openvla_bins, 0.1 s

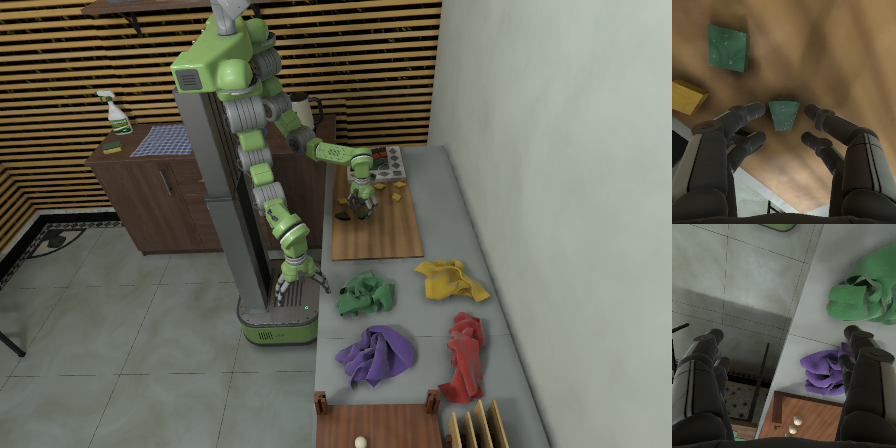R -99 205 1193, 7 74 67, 96 -24 17, 126, tips 18 -74 147, 18 74 147, -18 74 147, -18 -74 147. L 111 -58 1649, 6 73 68, 77 40 -50, 42, tips 18 29 146, 18 -29 147, -18 -29 146, -18 29 146. Base. Camera 1129, -6 -73 -68

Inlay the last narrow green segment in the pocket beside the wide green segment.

128 128 128 128 128 128 255 128 128 128 128 128 128 128 128 128 128 128 128 128 131 131 128 128 128 85 128 128 128 128 128 128 128 128 128 128 128 128 128 128 128
